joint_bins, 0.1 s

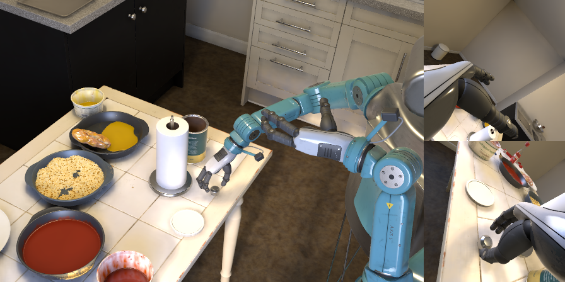R joints 1 54 -9 105 45 -50 11, 446 -387 790, 0 0 -100, 99 16 0, 45, tips 15 18 124, 21 77 125, 4 79 125. L joints 83 23 -15 112 70 -78 110, 469 63 1426, 0 -100 0, -99 0 12, 96, tips 15 12 123, 21 -106 124, 4 -106 125. Torso joints 305. Camera 900 816 2040, -26 -72 -64, -96 28 6

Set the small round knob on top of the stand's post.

129 126 126 124 127 131 126 123 128 125 128 128 130 128 128 128 128 128 128 128 128 128 128 128 255 128 128 128 128 128 128 128 128 128 128
